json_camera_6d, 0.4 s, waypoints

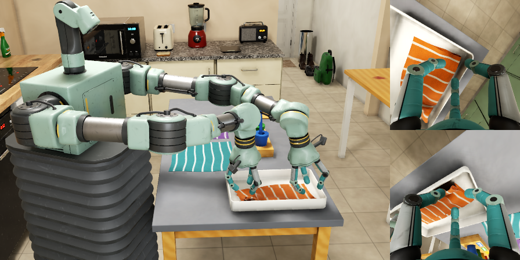R 160 175 1229, 8 89 45, -51 -35 78, 43, tips 0 -30 146, 26 15 147, -25 15 146. L 360 172 1233, 29 88 36, 83 -5 -55, 45, tips 0 30 147, 25 -15 146, -28 -16 147. Base. Camera 739, -3 -91 -41
{"right": {"position": [0.160, 0.175, 1.229], "rotation": [-0.857, 0.293, -0.423, -0.508, -0.355, 0.785], "gripper": 0.043, "thumb": [0.000, -0.030, 0.146], "index": [0.026, 0.015, 0.147], "middle": [-0.025, 0.015, 0.146]}, "left": {"position": [0.360, 0.172, 1.233], "rotation": [0.468, -0.463, 0.752, 0.834, -0.050, -0.550], "gripper": 0.045, "thumb": [0.000, 0.030, 0.147], "index": [0.025, -0.015, 0.146], "middle": [-0.028, -0.016, 0.147]}, "base": [0.000, 0.000, 0.000]}

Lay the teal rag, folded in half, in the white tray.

{"right": {"position": [0.159, 0.143, 1.233], "rotation": [-0.857, 0.292, -0.424, -0.509, -0.355, 0.785], "gripper": 0.044, "thumb": [0.000, -0.030, 0.146], "index": [0.026, 0.015, 0.147], "middle": [-0.026, 0.015, 0.146]}, "left": {"position": [0.351, 0.139, 1.233], "rotation": [0.468, -0.463, 0.752, 0.834, -0.050, -0.550], "gripper": 0.044, "thumb": [0.000, 0.030, 0.147], "index": [0.026, -0.015, 0.146], "middle": [-0.026, -0.016, 0.147]}, "base": [0.000, 0.000, 0.000]}
